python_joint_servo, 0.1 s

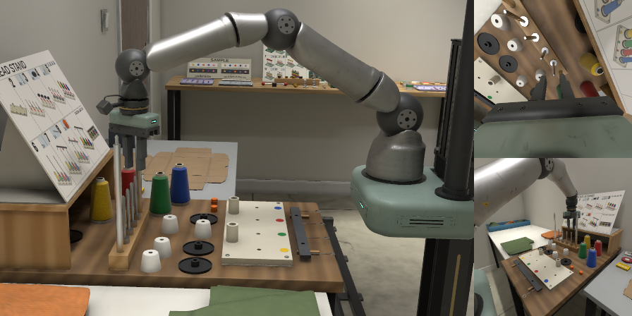R joints -5 52 20 60 -17 71 -36, 684 175 972, 0 0 -100, 87 -50 0, 26. Torso joints 519. Camera 442 1478 1353, 1 -96 -27, -100 -1 2
arm.servo_j([-0.093, 0.904, 0.357, 1.039, -0.293, 1.245, -0.632])
arm.gripper.move(0.026)
torso.move(0.519)

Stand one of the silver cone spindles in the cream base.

arm.servo_j([-0.089, 0.909, 0.356, 1.050, -0.294, 1.226, -0.633])
